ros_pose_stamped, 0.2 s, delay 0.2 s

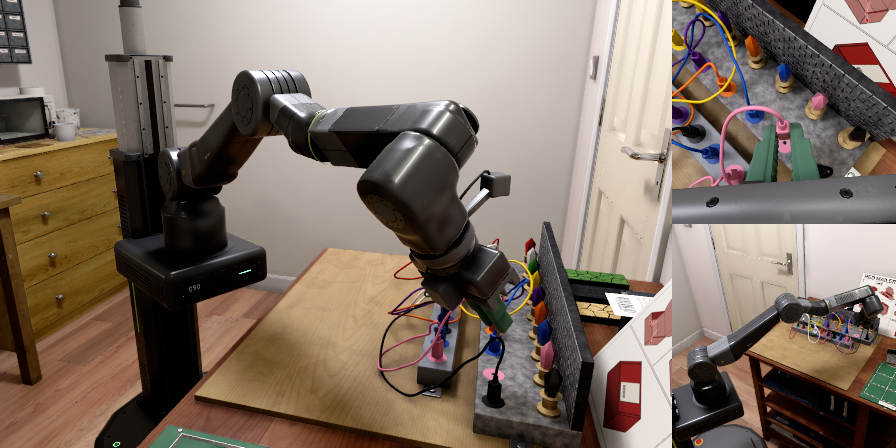R 849 -28 117, 17 59 -79, 97 -22 5, 11. Camera 1119 -547 407, -69 66 -30, 69 73 0
pose: {position: {x: 0.8485, y: -0.0284, z: 0.1171}, orientation: {x: -0.735, y: -0.595, z: -0.269, w: 0.185}}
gripper: {position: 0.0106}

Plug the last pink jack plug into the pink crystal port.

pose: {position: {x: 0.8482, y: -0.0321, z: 0.0740}, orientation: {x: -0.741, y: -0.558, z: -0.298, w: 0.224}}
gripper: {position: 0.0000}
